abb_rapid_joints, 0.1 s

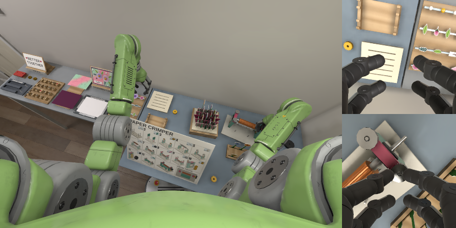R joints 45 -11 52 61 136 121 -111, 378 -508 126, 2 -8 -100, -92 -40 1, 10, tips 18 -13 147, 18 13 146, -18 13 146, -18 -13 147. L joints -5 4 70 39 121 147 27, 559 158 265, 0 0 -100, 15 99 0, 34, tips 19 25 147, 18 -25 147, -18 -24 146, -18 25 147. Torso joints 810. Base. Head 0 62. Camera 98 -1 858, 47 0 -88, 0 -100 0
T_ROB_R: MoveAbsJ [44.9,-11.3,52.3,61.2,136.1,121.1,-110.5], vmax, fine, tool0;
T_ROB_R: g_MoveTo 10.0;
T_ROB_R: Set_thumb [18.2,-13.1,146.9];
T_ROB_R: Set_index [18.4,12.9,146.3];
T_ROB_R: Set_middle [-18.4,12.8,146.5];
T_ROB_R: Set_ring [-18.4,-12.8,146.5];
T_ROB_L: MoveAbsJ [-4.7,3.6,69.9,38.8,120.7,146.9,26.6], vmax, fine, tool0;
T_ROB_L: g_MoveTo 33.6;
T_ROB_L: Set_thumb [18.7,24.5,146.5];
T_ROB_L: Set_index [18.4,-25.0,146.6];
T_ROB_L: Set_middle [-18.4,-24.3,146.5];
T_ROB_L: Set_ring [-18.4,24.9,147.0];
Set_torso [810.4];
Set_base [0.0,0.0,0.0];
Set_head [0.0,62.0];

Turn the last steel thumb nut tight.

T_ROB_R: MoveAbsJ [46.1,-12.9,56.0,57.9,137.1,119.2,-139.8], vmax, fine, tool0;
T_ROB_R: g_MoveTo 9.7;
T_ROB_R: Set_thumb [18.2,-12.8,146.8];
T_ROB_R: Set_index [18.4,12.7,147.0];
T_ROB_R: Set_middle [-18.4,13.2,146.1];
T_ROB_R: Set_ring [-18.4,-13.0,146.1];
T_ROB_L: MoveAbsJ [-4.7,3.6,69.9,38.8,120.7,146.8,26.6], vmax, fine, tool0;
T_ROB_L: g_MoveTo 33.3;
T_ROB_L: Set_thumb [18.8,24.7,146.2];
T_ROB_L: Set_index [18.4,-24.9,146.6];
T_ROB_L: Set_middle [-18.4,-24.5,146.3];
T_ROB_L: Set_ring [-18.4,24.1,146.9];
Set_base [0.1,0.1,0.0];
